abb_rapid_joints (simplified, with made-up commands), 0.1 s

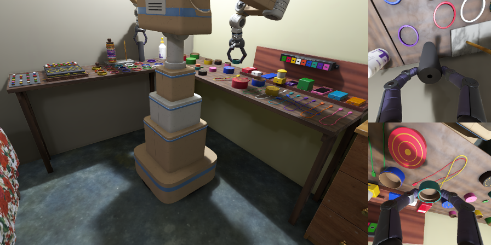R joints 69 32 -87 123 -84 -39 67, 346 -173 876, 32 12 -94, -33 94 0, 43, tips 0 -30 146, 0 29 147. L joints 71 107 -99 90 -58 -2 60, 133 699 884, 3 15 -99, -97 22 0, 43, tips 0 31 146, 0 -29 146. Torso joints 548. Base. Camera -706 -985 1142, 54 68 -49, 79 -61 3
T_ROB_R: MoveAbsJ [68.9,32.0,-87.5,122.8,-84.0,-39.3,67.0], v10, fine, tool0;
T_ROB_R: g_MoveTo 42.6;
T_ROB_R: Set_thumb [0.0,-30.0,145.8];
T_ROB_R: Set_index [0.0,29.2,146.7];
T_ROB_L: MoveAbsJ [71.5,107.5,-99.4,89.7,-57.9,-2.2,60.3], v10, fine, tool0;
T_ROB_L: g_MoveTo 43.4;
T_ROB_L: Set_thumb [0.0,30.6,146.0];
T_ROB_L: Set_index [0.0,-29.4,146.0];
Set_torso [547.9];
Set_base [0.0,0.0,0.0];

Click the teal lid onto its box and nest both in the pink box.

T_ROB_R: MoveAbsJ [69.1,32.6,-87.0,121.7,-82.0,-37.2,65.9], v50, fine, tool0;
T_ROB_R: g_MoveTo 27.8;
T_ROB_R: Set_thumb [0.0,-25.9,144.8];
T_ROB_R: Set_index [0.0,23.0,145.3];
T_ROB_L: MoveAbsJ [71.4,107.4,-99.4,89.6,-57.8,-2.2,60.3], v10, fine, tool0;
T_ROB_L: g_MoveTo 47.4;
T_ROB_L: Set_thumb [0.0,33.7,146.0];
T_ROB_L: Set_index [0.0,-32.5,146.1];
